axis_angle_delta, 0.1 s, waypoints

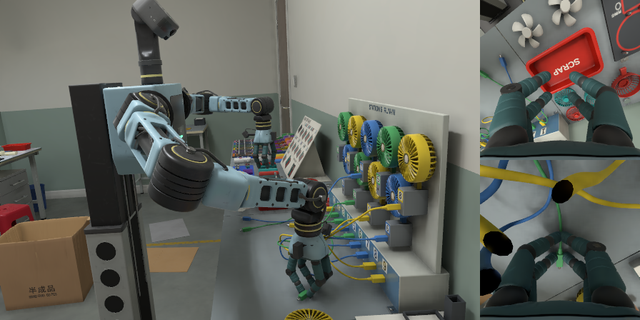R 430 -305 815, 0 0 -100, 74 -67 0, 0, tips 18 -3 131, 19 6 131, -19 10 131, -19 -11 131. L 377 320 964, 0 0 -100, 48 88 0, 26, tips 18 21 131, 19 -21 131, -19 -21 131, -19 21 131. Base. Camera 304 -1063 1288, -2 98 -22, 100 0 -7

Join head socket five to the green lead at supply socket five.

right position: -0.4 -0.3 0.4; rotation: -0.08 -0.22 0.97 0.4; thumb: 0.0 3.3 -2.6; index: 0.0 -4.5 -4.4; middle: 0.0 -4.5 -4.1; ring: 0.0 4.5 -4.0
left position: 0.0 0.0 0.0; rotation: -0.13 -0.26 0.96 0.4; thumb: 0.0 0.0 0.0; index: 0.0 -0.1 0.0; middle: 0.0 0.0 0.0; ring: 0.0 0.0 0.0
base: 0.0 0.1 0.0
